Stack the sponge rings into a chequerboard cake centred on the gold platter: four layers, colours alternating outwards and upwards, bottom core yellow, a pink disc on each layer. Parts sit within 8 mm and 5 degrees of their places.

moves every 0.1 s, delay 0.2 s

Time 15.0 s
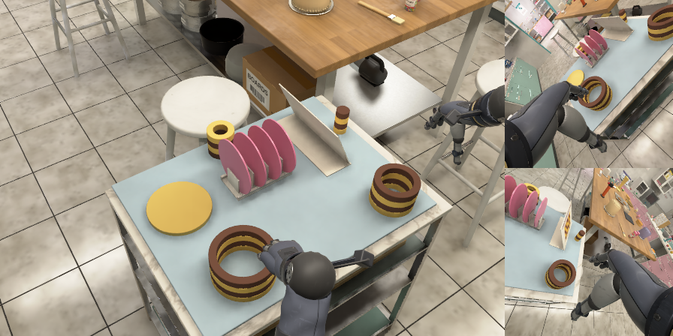C548 R610703453500600500472500596096t515488623i521606624m504606625r487607622l472604602e693681421 L519717373500600500528500404096t515512623i521394624m504394625r487393622l472396602e513720290

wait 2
Li501500500r500511501l500502501
Li502500500m501500500r500542494l502524507
Li502500500m502500500r502563467l506554496
Lr503551448l507561468
Ll505539455
Ll501511465
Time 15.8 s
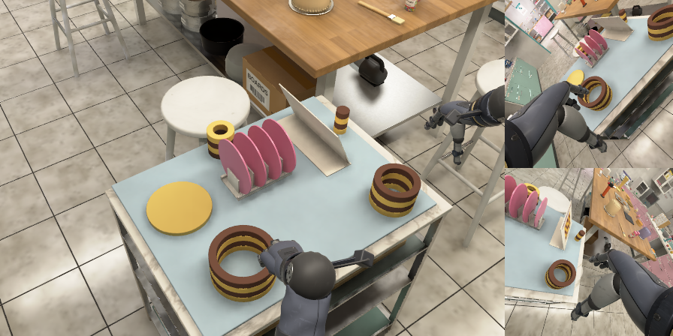C548 R610703453500600500472500596096t515488623i521606624m504606625r487607622l472604602e693681421 L519717373500600500528500404096t515512623i522395624m505394625r487423620l473411608e513720290

Ll500500486
Lr500499495l501500495
Ll501499496 B503500499
Ll500499497 B512500497
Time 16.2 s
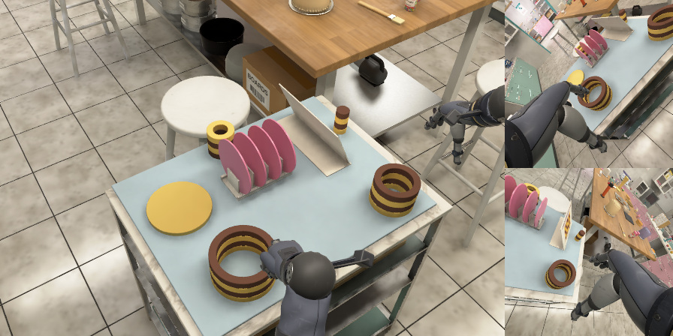C548 R610703453500600500472500596096t515488623i521606624m504606625r487607622l472604602e693681421 L519717373500600500528500404096t515512623i523394624m506394625r490461571l478462563e513720290

B524500494
B536500491
L499502505 B546499488
B554499485
